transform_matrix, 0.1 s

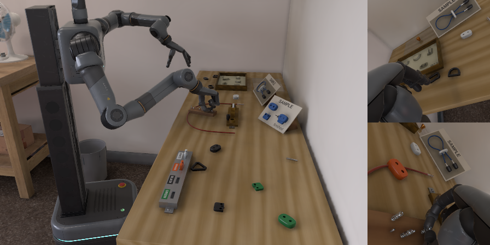R 607 -204 21, 20 -14 -97, 93 33 14, 0, tips 17 38 107, 25 53 109, 6 44 69, -13 41 62. L 520 198 149, 0 0 -100, -100 0 0, 96, tips 17 13 122, 29 -106 123, 6 -107 125, -18 -107 121. Base. Camera 230 -1585 592, 16 90 -40, 98 -18 -2
right matrix: -0.301 0.933 0.197 0.607 0.933 0.331 -0.142 -0.204 -0.198 0.141 -0.970 0.021; gripper: 0.000; thumb: 0.017 0.038 0.107; index: 0.025 0.053 0.109; middle: 0.006 0.044 0.069; ring: -0.013 0.041 0.062
left matrix: 0.000 -1.000 0.000 0.520 -1.000 0.000 0.000 0.198 0.000 0.000 -1.000 0.149; gripper: 0.096; thumb: 0.017 0.013 0.122; index: 0.029 -0.106 0.123; middle: 0.006 -0.107 0.125; ring: -0.018 -0.107 0.121
base: 0.000 0.000 0.000

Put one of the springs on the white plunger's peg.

right matrix: -0.301 0.933 0.197 0.606 0.933 0.331 -0.142 -0.206 -0.198 0.141 -0.970 0.028; thumb: 0.018 0.040 0.106; index: 0.025 0.051 0.108
